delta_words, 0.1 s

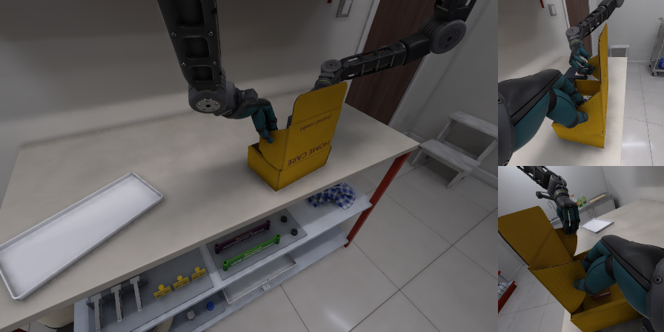R 239 350 632, 16 51 -84, -98 -4 -21, 1, tips 13 37 124, 21 52 125, 4 55 126, -13 50 122. L 72 322 485, 45 89 -7, -40 13 -91, 0, tips 15 -39 124, 21 -54 124, 4 -50 125, -13 -48 122. Base. Camera 1359, 3 66 75, 100 -5 0

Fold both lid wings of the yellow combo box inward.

R left 15 down 1 near 7 tipnear 1 ccw 2 close 1t504517494i499494498m501494497r502496498 L right 9 down 2 away 11 cw 3 tipright 1t502483494i500506498m501505497r501503499 B500500500
